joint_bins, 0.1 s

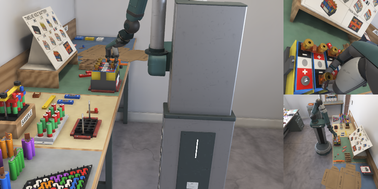R joints -52 35 128 -20 0, 346 385 952, 0 0 -100, 62 79 0, 5, tips 9 32 124, 17 61 125, 7 45 69. Torso joints 746. Base. Camera -1255 207 1431, 93 1 -37, 3 -100 4

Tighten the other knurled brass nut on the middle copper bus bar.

128 128 128 128 128 0 125 113 133 126 142 132 128 128 128 128 128 128 128
